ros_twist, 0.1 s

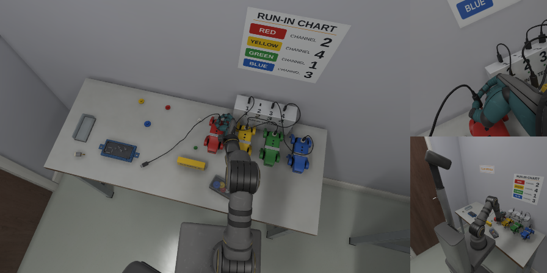R 613 87 131, 58 74 -35, 78 -62 -1, 2, tips 14 28 90, 15 47 91, 5 38 53. Base. Camera 61 87 1245, 38 4 -92, 10 -100 0

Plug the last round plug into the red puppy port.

twist: {linear: {x: 0.011, y: 0.007, z: -0.013}, angular: {x: 0.00, y: 0.00, z: 0.00}}
gripper: {position: 0.000}
thumb: {thumb_x: 0.000, thumb_y: 0.000, thumb_z: 0.000}
index: {index_x: 0.000, index_y: 0.000, index_z: 0.000}
middle: {middle_x: 0.000, middle_y: 0.000, middle_z: 0.000}
cmd_vel: {linear: {x: 0.000, y: 0.000}, angular: {z: 0.00}}
